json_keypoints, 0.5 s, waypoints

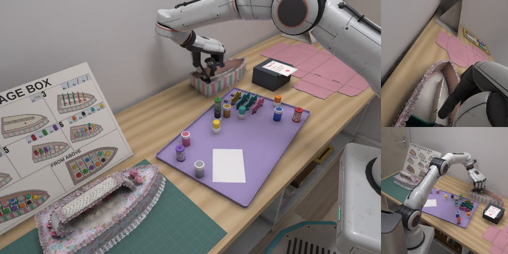R 685 -341 67, -7 -11 -99, -52 -84 13, 2, tips 21 50 176, 22 84 179, 9 62 103, -14 57 89, -31 56 81. Base. Camera 327 534 570, 36 -68 -64, -90 -42 -5
{"arm": {"points": [693.0, -328.2, 186.5, 690.5, -332.1, 66.1, 679.1, -350.5, 68.9], "thumb": [21.3, 49.6, 176.3], "index": [22.2, 84.0, 178.6], "middle": [9.4, 61.8, 103.0], "ring": [-14.1, 56.8, 89.1], "little": [-30.9, 56.3, 81.2]}, "base": [0.0, 0.0, 0.000]}

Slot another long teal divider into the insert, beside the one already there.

{"arm": {"points": [629.9, -305.5, 219.0, 627.0, -308.6, 98.6, 612.0, -324.6, 101.4], "thumb": [21.2, 49.0, 176.3], "index": [22.4, 84.5, 178.6], "middle": [8.3, 62.0, 105.8], "ring": [-14.0, 56.9, 93.5], "little": [-29.6, 55.8, 84.8]}}
